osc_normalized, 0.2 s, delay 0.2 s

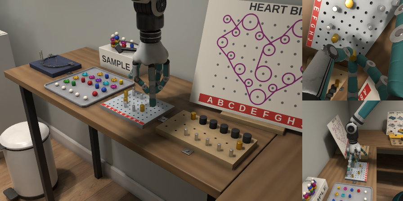R 667 34 875, 0 0 -100, 89 -46 0, 11, tips 0 -13 147, 102 -34 138, 8 11 147, -8 11 146, -103 -33 137. Base. Camera 53 -538 1280, 64 60 -47, 68 -73 -1

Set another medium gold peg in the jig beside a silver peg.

[-0.001, 0.019, -0.053, 0.006, -0.002, -0.009, 1.00, 0.000, 0.000, 0.000, 0.000, 0.000, 0.000, 0.000, 0.000, 0.000, 0.000, 0.000, 0.000, -0.010, 0.000, -0.008, 0.000, 0.000, 0.000]
